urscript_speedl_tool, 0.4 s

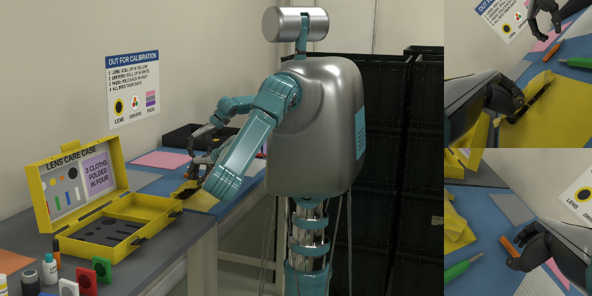R -81 559 1958, -1 99 -14, -100 0 6, 35, tips 15 22 124, 21 72 125, 4 72 125. L -81 592 1731, -26 95 17, 79 31 -52, 0, tips 15 -46 121, 22 -56 125, 4 -54 124. Base. Camera 1462, 0 26 97, 100 -1 0

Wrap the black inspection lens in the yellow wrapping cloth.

speedl(in_tool([0.000, 0.000, 0.000, 0.00, 0.00, 0.00]), a=5) # right
rq_move(161) # right
set_thumb([0.000, 0.000, 0.000]) # right
set_index([0.000, 0.000, 0.000]) # right
set_middle([0.000, 0.000, 0.000]) # right
speedl(in_tool([0.001, 0.007, 0.016, 0.06, -0.02, -0.08]), a=5) # left
rq_move(255) # left
set_thumb([0.000, 0.000, 0.000]) # left
set_index([0.000, 0.000, 0.000]) # left
set_middle([0.000, 0.000, 0.000]) # left
set_base([0.000, 0.000, 0.000])
